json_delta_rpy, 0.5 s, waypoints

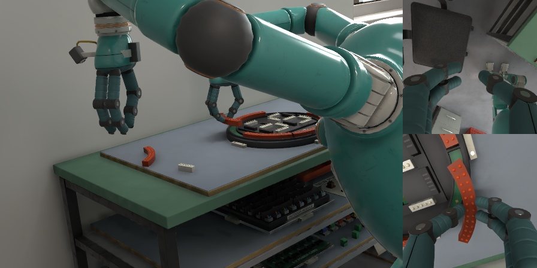R 487 -288 81, 5 5 -100, 72 69 7, 12, tips 0 -14 145, 12 14 147, -12 15 146. L 451 345 239, 1 5 -100, 0 -100 -5, 24, tips 0 21 145, 12 -20 146, -12 -20 146. Base. Camera -9 1137 463, 36 -89 -27, -93 -35 -9

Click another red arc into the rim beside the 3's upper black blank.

{"right": {"position": {"x": -20.6, "y": -2.1, "z": -7.7}, "rotation": {"roll": 0.3, "pitch": 0.3, "yaw": -13.9}, "grip": 0.00, "thumb": {"thumb_x": 0.0, "thumb_y": 16.0, "thumb_z": -7.0}, "index": {"index_x": 0.0, "index_y": -12.1, "index_z": -4.9}, "middle": {"middle_x": 0.0, "middle_y": -12.0, "middle_z": -4.3}}, "left": {"position": {"x": -0.4, "y": 0.0, "z": 0.3}, "thumb": {"thumb_x": 0.0, "thumb_y": -0.1, "thumb_z": 0.0}, "index": {"index_x": 0.0, "index_y": -0.2, "index_z": 0.0}, "middle": {"middle_x": 0.0, "middle_y": -0.2, "middle_z": 0.0}}}
